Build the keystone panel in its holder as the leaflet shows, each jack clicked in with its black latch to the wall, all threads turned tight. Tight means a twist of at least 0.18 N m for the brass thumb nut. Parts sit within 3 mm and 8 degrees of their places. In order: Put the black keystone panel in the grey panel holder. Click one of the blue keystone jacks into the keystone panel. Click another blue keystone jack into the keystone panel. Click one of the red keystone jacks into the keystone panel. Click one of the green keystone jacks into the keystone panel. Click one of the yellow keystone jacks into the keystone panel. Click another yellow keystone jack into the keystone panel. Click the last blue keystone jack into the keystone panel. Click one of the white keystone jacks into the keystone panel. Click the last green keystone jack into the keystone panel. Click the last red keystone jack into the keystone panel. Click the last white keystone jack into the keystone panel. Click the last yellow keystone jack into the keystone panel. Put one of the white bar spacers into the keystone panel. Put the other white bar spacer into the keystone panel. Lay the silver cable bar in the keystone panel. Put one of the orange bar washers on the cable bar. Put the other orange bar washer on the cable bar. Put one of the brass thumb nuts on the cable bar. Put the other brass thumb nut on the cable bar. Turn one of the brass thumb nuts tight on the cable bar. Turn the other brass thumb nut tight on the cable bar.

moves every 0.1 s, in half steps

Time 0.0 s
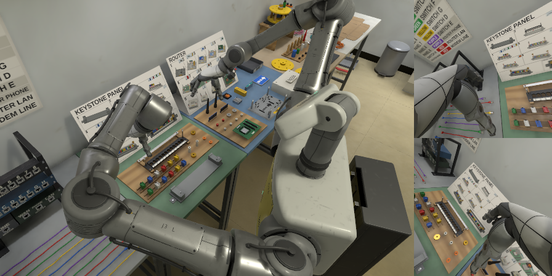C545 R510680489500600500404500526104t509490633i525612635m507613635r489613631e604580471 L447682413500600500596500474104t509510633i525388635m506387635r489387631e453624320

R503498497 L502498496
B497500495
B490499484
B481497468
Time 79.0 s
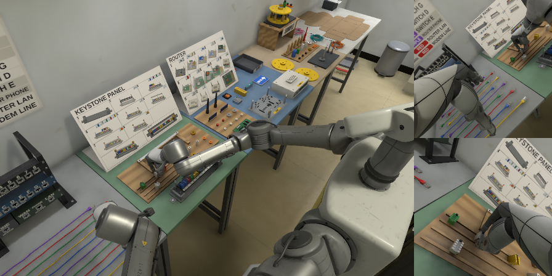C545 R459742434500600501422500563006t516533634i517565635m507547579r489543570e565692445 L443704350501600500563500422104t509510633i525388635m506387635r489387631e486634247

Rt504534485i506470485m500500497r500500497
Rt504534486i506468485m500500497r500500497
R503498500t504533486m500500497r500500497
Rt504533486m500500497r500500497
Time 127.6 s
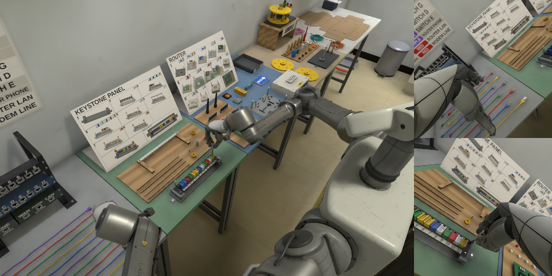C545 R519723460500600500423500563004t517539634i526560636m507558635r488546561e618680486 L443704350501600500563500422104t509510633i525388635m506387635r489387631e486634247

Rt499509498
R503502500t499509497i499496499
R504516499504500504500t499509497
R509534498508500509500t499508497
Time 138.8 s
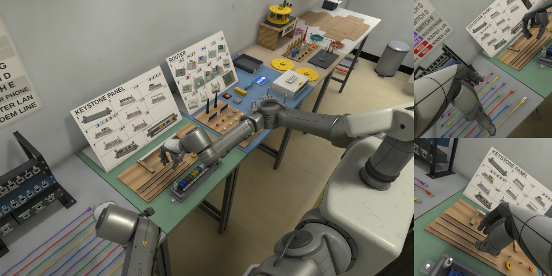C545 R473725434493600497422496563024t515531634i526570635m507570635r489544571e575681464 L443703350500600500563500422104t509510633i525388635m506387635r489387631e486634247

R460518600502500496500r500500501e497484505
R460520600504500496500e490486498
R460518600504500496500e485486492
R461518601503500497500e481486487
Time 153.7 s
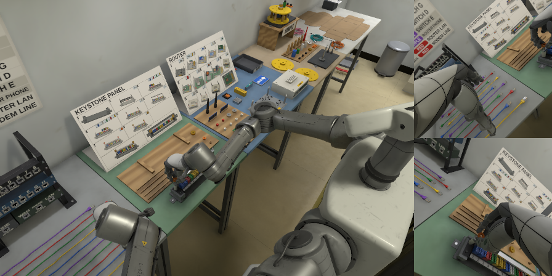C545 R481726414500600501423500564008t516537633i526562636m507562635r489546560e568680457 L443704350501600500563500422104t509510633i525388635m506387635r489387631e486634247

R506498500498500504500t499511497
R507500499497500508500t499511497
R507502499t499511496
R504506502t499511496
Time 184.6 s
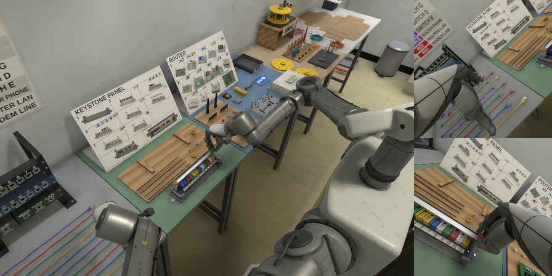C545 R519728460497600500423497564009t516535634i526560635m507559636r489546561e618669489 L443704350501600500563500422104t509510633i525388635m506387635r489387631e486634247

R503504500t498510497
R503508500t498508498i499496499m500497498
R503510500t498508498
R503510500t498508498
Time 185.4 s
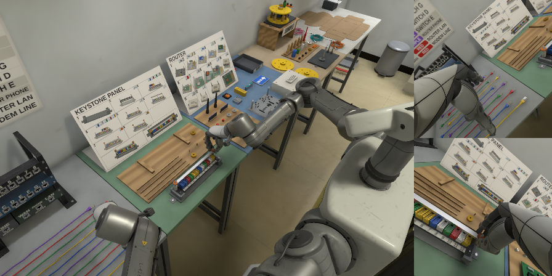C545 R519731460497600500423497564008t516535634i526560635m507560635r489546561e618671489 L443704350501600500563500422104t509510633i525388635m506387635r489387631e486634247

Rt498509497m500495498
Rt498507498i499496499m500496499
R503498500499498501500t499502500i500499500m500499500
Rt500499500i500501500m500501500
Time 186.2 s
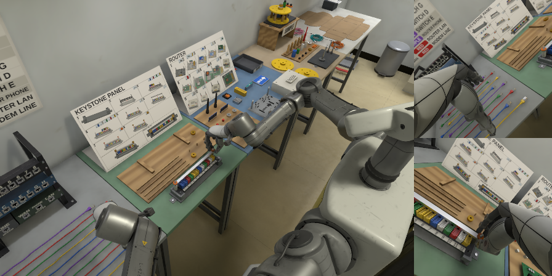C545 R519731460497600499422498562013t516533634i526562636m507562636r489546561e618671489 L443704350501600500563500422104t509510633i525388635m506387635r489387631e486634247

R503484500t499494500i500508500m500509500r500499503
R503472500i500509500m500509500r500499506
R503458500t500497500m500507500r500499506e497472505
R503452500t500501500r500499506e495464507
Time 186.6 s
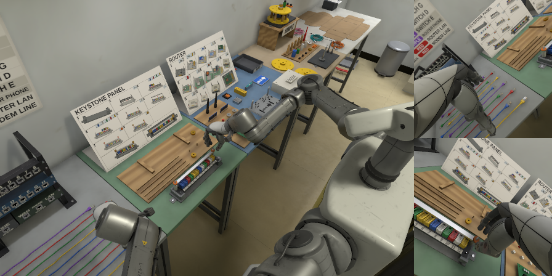C545 R519724460496600499422497562027t515528634i526571635m507571636r489545567e618667490 L443703350501600500563500422104t509510633i525388635m506387635r489387631e486634247

R503458500r500499505
R503472500t500502500
hold
hold
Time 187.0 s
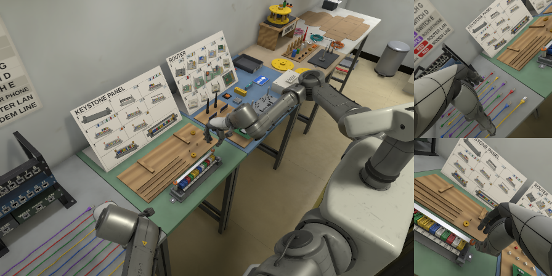C545 R519720460497600499422498562026t515530634i526572635m507572636r489544571e618663490 L443704350501600500563500422104t509510633i525388635m506387635r489387631e486634247

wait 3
R503496500
L503496500
Re497504500 Le499510501
Re499508501 Le500514503
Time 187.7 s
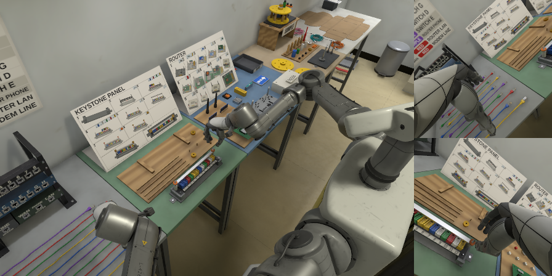C545 R519719460496600499422498562026t515530634i526572635m507572636r489544571e618663491 L443703350500600500563500422104t509510633i525388635m506387635r489387631e486634247

Re497510503 Le500518500
Re497508503 Le501518501
R503496500e497510503 Le501520501
Re497512503 Le501522501
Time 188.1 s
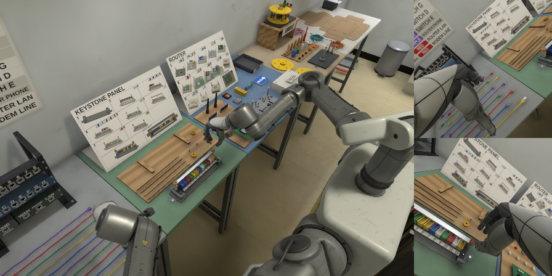C545 R519720460496600499422498562026t515530634i526572635m507572636r489544571e618665491 L443704350500600500563500422104t509510633i525388635m506387635r489387631e487637247

Re496514501 Le501524501
Re496514501 L503496500e501528501
Re497516500 Le501532501
Re497516500 Le501534501
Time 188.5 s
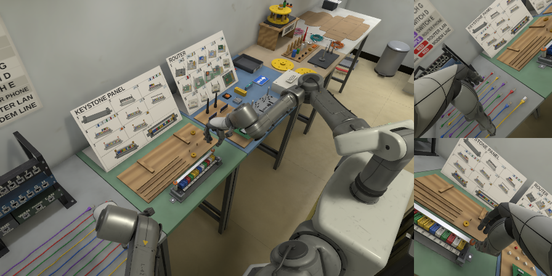C545 R519719460496600499422498562026t515530634i526572635m507572636r489544571e618668492 L443703350500600500563500422104t509510633i525388635m506387635r489387631e488642246

Re497516500 Le500534503
Re497516500 Le500534503
Re497516500 Le500534503
Re497518500 Le498536504
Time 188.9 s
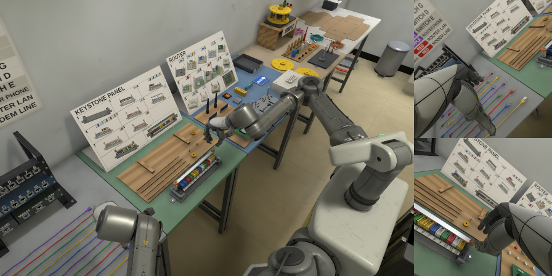C545 R519720460497600499422498562026t515530634i526572635m507572636r489544571e618671492 L443703350500600500563500422104t509510633i525388635m506387635r489387631e489649246

Re497516500 Le498534504
Re497516500 Le497536505
Re497516500 Le497536505
Re499516499 Le497536505
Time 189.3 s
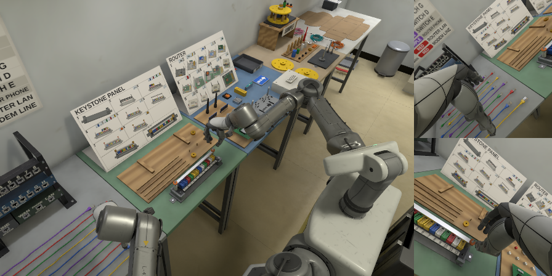C545 R519719460496600499422498562026t515530634i526572635m507572636r489544571e618675492 L443703350500600500563500422104t509510633i525388635m506387635r489387631e489656246

Re497518497 Le495538507
Re497518497 L503498500e495538507
R501498499e497514497 L503498500e495532507
R503500500e497512497 Le495524507
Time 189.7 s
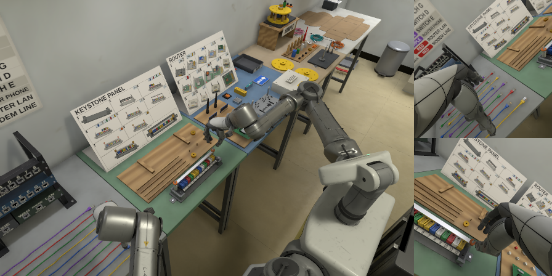C545 R519720460496600499422498562026t515530634i526572635m507572636r489544571e618678491 L443703350500600500563500422104t509510633i525388635m506387635r489387631e490662247

Re499508499
R503500500 L503500500
Re497510500 Le494514505
hold
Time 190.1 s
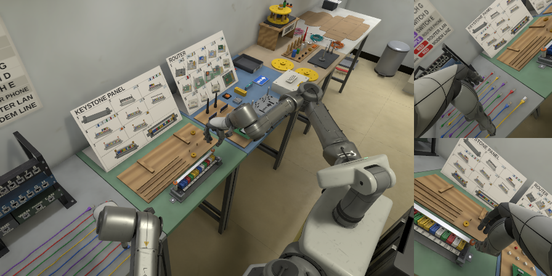C545 R519719460496600499422498562026t515530634i526572635m507572636r489544571e618679491 L443703350500600500563500422104t509510633i525388635m506387635r489387631e489665247

hold
hold
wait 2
L503498500
Lr499517501
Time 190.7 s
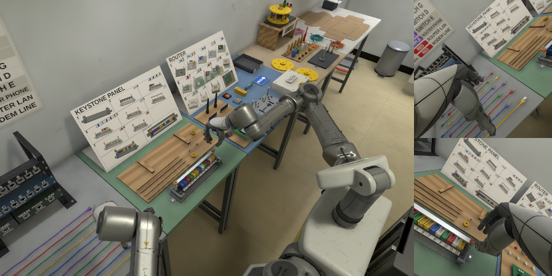C545 R519720460497600499422498562026t515530634i526572635m507572636r489544571e618679491 L443704350501600500563500422104t509510633i525388635m506387635r489387631e489665247

Lr499546491
Li501500500r500566460
Lr501548443
Lr502520453
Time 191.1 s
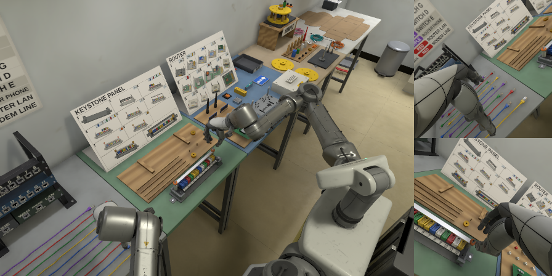C545 R519720460497600499422498562026t515530634i526572635m507572636r489544571e618679491 L443703350500600500563500422104t509510633i526388635m506387635r488455594e489665247

Lr501502479
Lr500500494
Rt500499500i499501500m500501500 Lt500497501i500502501m500501500r500500498
R489500502t499495500i499504500m500505500 Lt501494501i500505501m500505500
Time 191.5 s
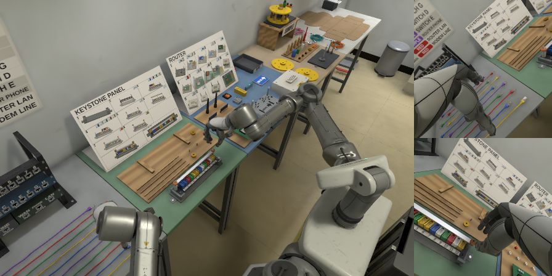C545 R519720460497600499422498562026t515530634i526572635m507572636r489544571e618679491 L443703350500600500563500422104t509510633i526388635m506387635r489457572e489665247

R468502507i500505500m500505500 Lt501491500i500508500m500508500
R443516511 Lt502490500i500508499m500510500
R426534512501500499500t500498500 Lt502491500i500505499m500510500
R427554514502502496500 Lt502490500i500506499m500511500
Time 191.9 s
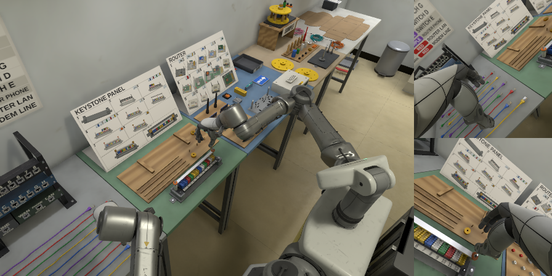C545 R508723462498600499422498562036t514525634i526577636m507577636r489544571e608683489 L443703350500600500563500422083t511498634i526399635m506399635r489457571e489666247

R441564512 Lt502490500i500508500m500511500
R461564508501502499500 Lt502489500i500510500m500511500
R480558504e478530493 Lt502490500i500510500m500511500
R491540502 Lt502490500i500511500m500511500
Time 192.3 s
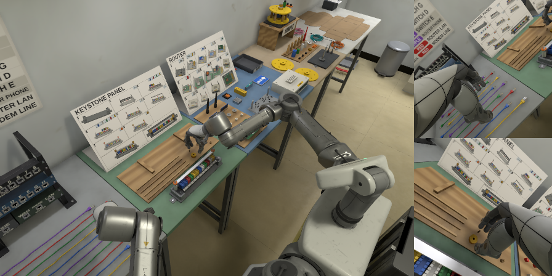C545 R498736464500600500423500563037t514524634i526577636m507577636r489544571e600690487 L443704350500600500563500422057t513485634i526410635m506413635r489457571e489666247

R497526500 Lt501491500i500511500m500506500
R501514501 Lt500498500i500505500m500505500
Lt500498500i500505500m500504500
Li500502500m500502500
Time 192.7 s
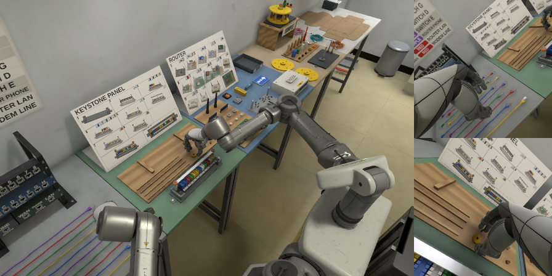C545 R497740464500600500423500563037t514524634i526577636m507577636r489544571e599692486 L443703350500600500563500422042t514478634i526420635m506421635r489457571e489666247

Lt501481496i499510498m500508497r500500498
Lt500499500i500502500m501501500r500499500
Lt500492498i500505499m500505499r500500499
Lt499508502i501497501m500497502r500500501
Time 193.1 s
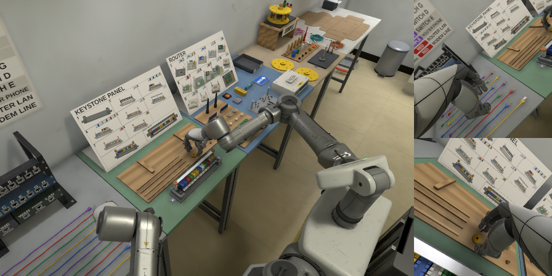C545 R497740464500600500423500563037t514524634i526577636m507577636r489544571e599692487 L443704350501600500563500422029t515471633i525425635m507425634r489456571e489666247

L504498502
hold
hold
hold
R503510500t500503500i500497500m500497500
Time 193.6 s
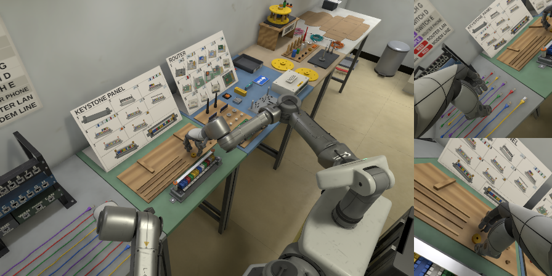C545 R497740464500600500423500563037t514524634i526577636m507577636r489544571e599692487 L443704350501600500563500422036t514475634i526423635m507423636r489457571e489666247

R503522500t501505500i500495500m500494500
R503526500t501505500i500495500
R501520499t501504500i500494500m500494500
R503512497t501504500i500494500m500495500
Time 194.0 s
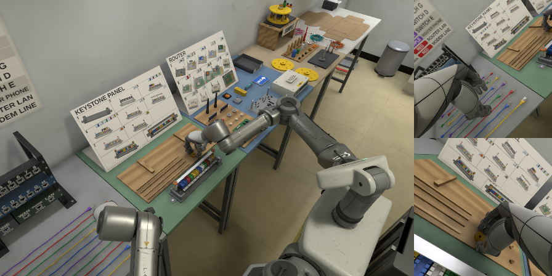C545 R497744464499600501423499563024t515529634i526571636m507568635r489544571e599695486 L443703350500600500563500422036t514475634i526423635m507423636r489457571e489666247

Ri500494500m500497501
R503506500t500501500i500494500m500501501
Rt500503499i499498499m500499499
Rt501511497i499496498m500496498r500500499
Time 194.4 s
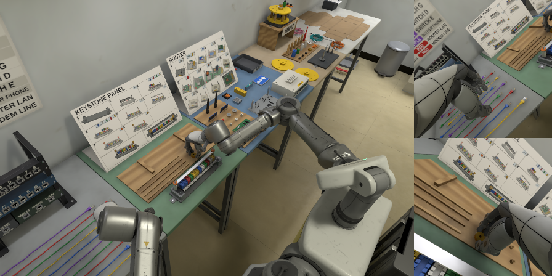C545 R497744464499600501423499563020t515530634i526566636m506566635r489544571e599695486 L443704350501600500563500422036t514475634i526423635m507423636r489457571e489666247

Rt502519494i498493497m500493497r500500497
Rt502520494i498490497m500492497
Rt501518495r500500497
Rt501517495r500500497
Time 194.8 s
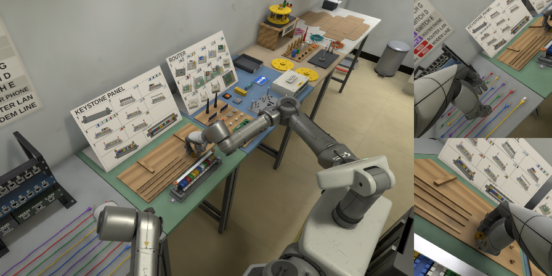C545 R497744464499600501423499563017t516534633i525567636m507566634r489544568e599695486 L443704350500600500563500422036t514475634i526423635m507423636r489457571e489666247

R504502499t501516495i499489496r500500497
R504490499t501516495r500500497
R501470499t501517495r500501497
R501444499t501517495r500501497
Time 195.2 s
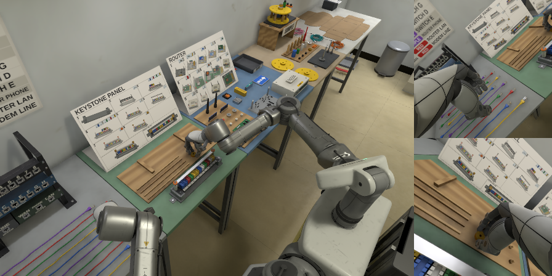C545 R497742464500600500423499563016t516533634i526567635m507565634r489544564e599694486 L443704350501600500563500422036t514475634i526423635m507423636r489457571e489666247

R503426497t501517495r500501497
R501410489t501517495e489444494
R495406473t501517494r499501499
R484430442t501518494r499502499
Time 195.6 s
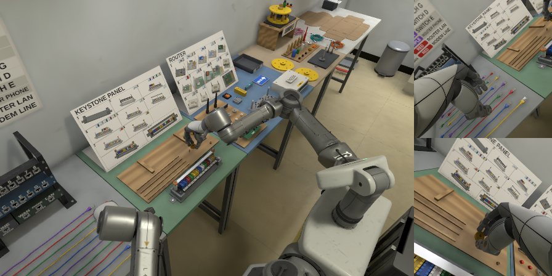C545 R497725462499600500423499563017t516533634i526566635m507565634r489545561e597683485 L443704350500600500563500422036t514475634i526423635m507423636r489457571e489666247

R474464413t501518494
R468488397t501517495
R468496395t501517495e421494453
R468496395t501517495e421492447
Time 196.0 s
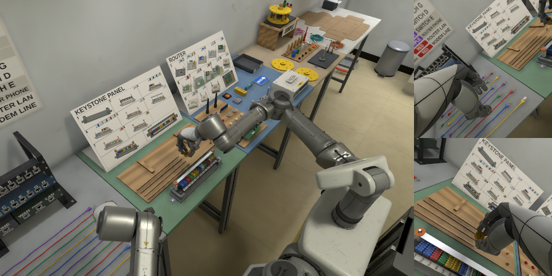C545 R490721442500600500423500563017t516533634i526566635m507565634r488547560e583680478 L443704350501600500563500422036t514475634i526423635m507423636r489457571e489666247

R470496396t501517495e424494444
R471496400t501518495e431492443
R474498411t501518495
R480504429t501518494
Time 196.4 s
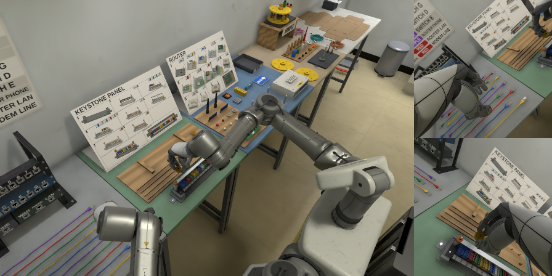C545 R483721421500600500423500563017t516533634i526566635m507565634r488547560e569678466 L443704350501600500563500422036t514475634i526423635m507423636r489457571e489666247

R488506450t501518494
R496514474t501518494
R501516492t501518494
R501512499t501518494
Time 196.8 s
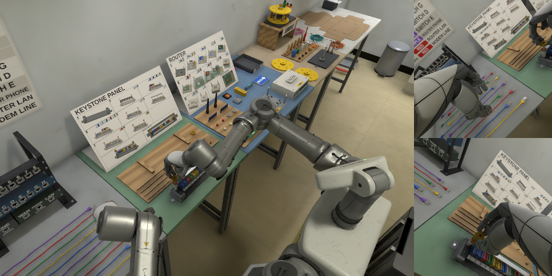C545 R481723414500600500423500563016t516533634i526566635m507565634r488547560e564680462 L443704350500600500563500422036t514475634i526423635m507423636r489457571e489666248

R503504500t501518494
Rt501517494
Rt501517494
R503498500t501518494
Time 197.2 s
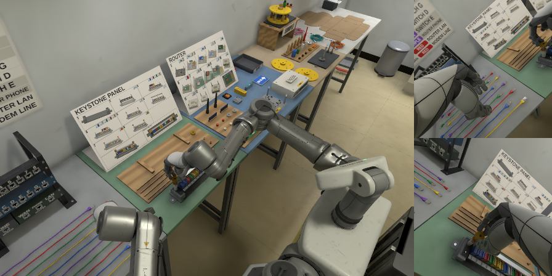C545 R481724414500600500423500563016t516533634i526566635m507565634r488547560e564681462 L443704350501600500563500422036t514475634i526423635m507423636r489457571e489666247

Rt501518495
Rt501518495
R504500504500502503500t501518495
R505502506500502506500t501518494
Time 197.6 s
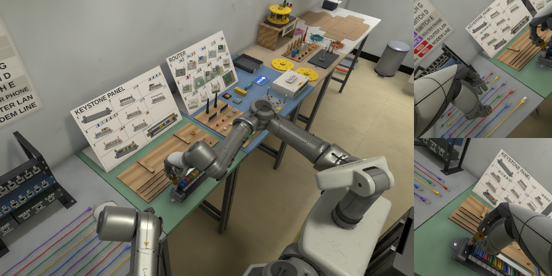C545 R481724414499600500423499564016t516533634i526566635m507565634r488547560e564681462 L443704350501600500563500422036t514475634i526423635m507423636r489457571e489666247

R505504506t501518494
R504504502500500503500t501518494
R503504500t501517494
R503506500t500517495
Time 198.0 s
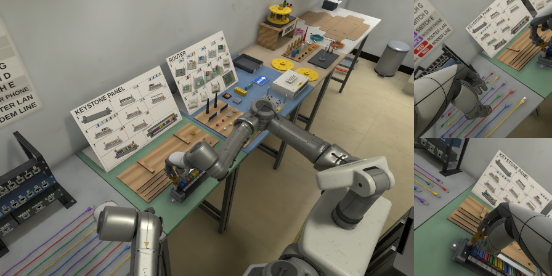C545 R481725415497600500423497564016t516533634i526567635m507565634r488547560e565682463 L443704350500600500563500422036t514475634i526423635m507423636r489457571e489666247

R503508500t500517495
R503510500t500517495
Rt500517494m499494498
Rt500517494
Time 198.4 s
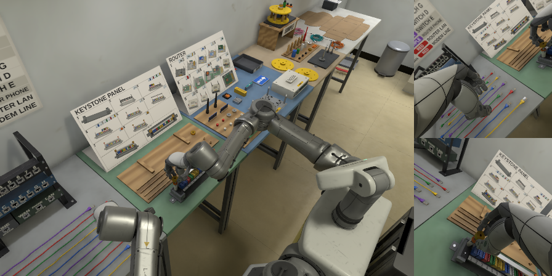C545 R481725415496600500423497564016t516533634i526566635m507565634r488547560e565682463 L443704350500600500563500422036t514475634i526423635m507423636r489457571e489666248

Rt500517494
Rt500517495m500494498
Rt500517495
R503502500t500517495
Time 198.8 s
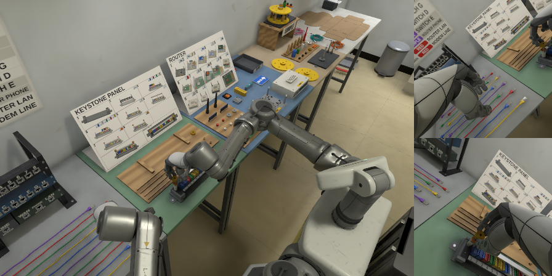C545 R481725415496600500423497564016t516534633i526567635m506565634r488547560e565682463 L443704350500600500563500422036t514475634i526423635m507423636r489457571e489666248

R503498500t500517495
R506494498t500517495
R506494495501500501500t500517495
R504494496t500517495
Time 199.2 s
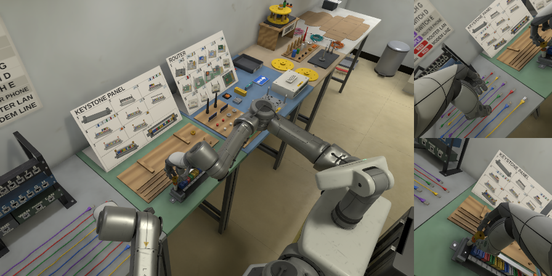C545 R481725414496600500423497564016t516533633i526567635m506565634r488547560e565682463 L443704350501600500563500422036t514475634i526423635m507423636r489457571e489666247

Rt500517495
Rt500517495
Rt500517495
Rt500517495
Rt500517495
Rt500517495
R503498500503500500500t500517495
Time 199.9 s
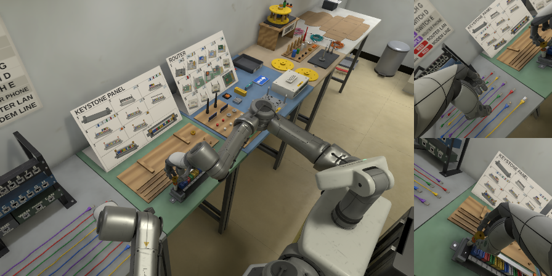C545 R481724414496600501423497564016t516533634i526567635m506565634r488547560e565682463 L443704350501600500563500422036t514475634i526423635m507423636r489457571e489666247

Rt500517495
R503500500t500517495
R503502500t500517495
R503502500t500517495
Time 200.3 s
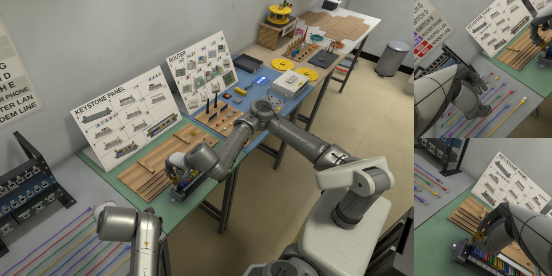C545 R481725414496600502423496564016t516533634i526567635m506565634r488547560e565682463 L443704350501600500563500422036t514475634i526423635m507423636r489457571e489666247

R503502500t500517495
R503504500t500517495
R503504500t500517494
R504502502t500517494
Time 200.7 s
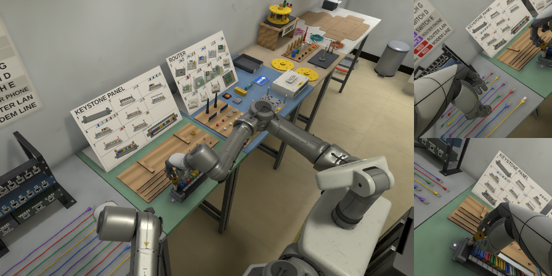C545 R481726414496600502423496564016t516533634i526567635m506565634r488547560e565682463 L443704350501600500563500422036t514475634i526423635m507423636r489457571e489666247

Rt499517495
Rt499517495
R503498500t499517495
Rt499517495
